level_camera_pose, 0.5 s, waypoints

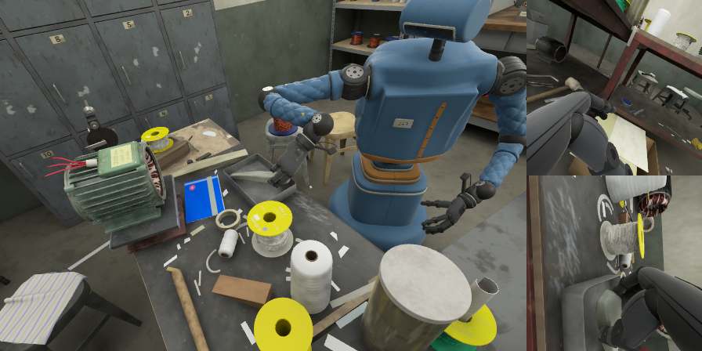R -10 546 636, -59 76 28, -43 0 -90, 37, tips 17 17 123, 26 72 125, 6 69 125, -14 43 57. L 560 823 662, -81 48 34, 36 -4 93, 96, tips 17 13 122, 29 -106 123, 6 -107 125, -18 -107 121. Camera 1369, -7 64 76, 99 10 0
R498637409441576528457500410037t500500500i500500500m500500500r500500500 L640706416419548534536496593096t500500500i500500500m500500500r500500500

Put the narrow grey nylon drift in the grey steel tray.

R497641409463592516457499410022t505541486i498477493m500479491
